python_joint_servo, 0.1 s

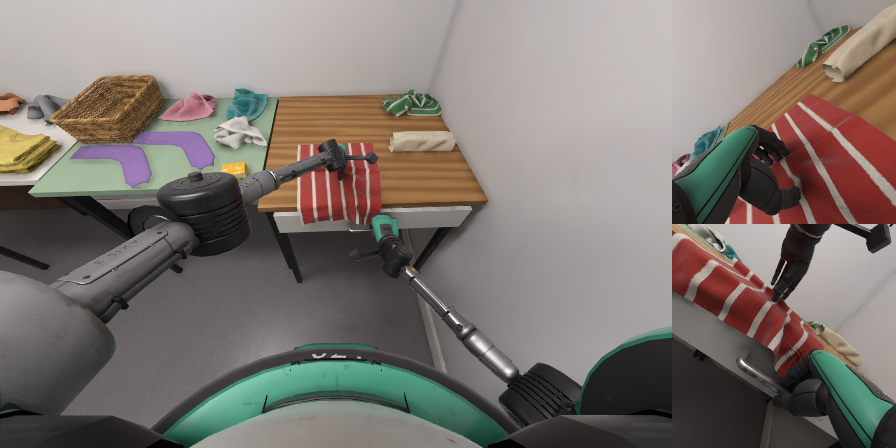R joints 6 19 -33 86 -39 -30 66, 516 -128 714, 43 2 -90, 90 3 43, 0, tips 15 39 126, 22 56 127, 4 48 126, -13 51 122, -27 61 110. L joints 69 -3 -86 32 28 -37 63, 694 -16 821, 20 -2 -98, -98 5 -20, 46, tips 15 -16 124, 21 -77 126, 4 -77 126, -13 -78 121, -28 -80 109. Torso joints 304. Base. Head 0 52. Camera 103 0 1349, 57 0 -82, 0 -100 0
right.servo_j([0.097, 0.328, -0.574, 1.496, -0.674, -0.521, 1.151])
right.gripper.move(0.000)
right.move_thumb(0.015, 0.039, 0.126)
right.move_index(0.022, 0.056, 0.127)
right.move_middle(0.004, 0.048, 0.126)
right.move_ring(-0.013, 0.051, 0.122)
right.move_little(-0.027, 0.061, 0.110)
left.servo_j([1.196, -0.059, -1.507, 0.557, 0.482, -0.638, 1.091])
left.gripper.move(0.046)
left.move_thumb(0.015, -0.016, 0.124)
left.move_index(0.021, -0.077, 0.126)
left.move_middle(0.004, -0.077, 0.126)
left.move_ring(-0.013, -0.078, 0.121)
left.move_little(-0.028, -0.080, 0.109)
torso.move(0.304)
base.move(0.000, 0.000, 0.000)
head.move(-0.001, 0.899)

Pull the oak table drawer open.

right.servo_j([0.089, 0.329, -0.573, 1.501, -0.679, -0.522, 1.153])
right.move_thumb(0.020, 0.077, 0.103)
right.move_index(0.019, 0.030, 0.115)
right.move_middle(0.005, 0.041, 0.120)
right.move_ring(-0.012, 0.045, 0.119)
right.move_little(-0.027, 0.059, 0.109)
left.servo_j([1.193, -0.063, -1.510, 0.549, 0.473, -0.630, 1.100])
left.gripper.move(0.045)
left.move_thumb(0.015, -0.017, 0.124)
left.move_index(0.021, -0.078, 0.125)
left.move_middle(0.004, -0.078, 0.125)
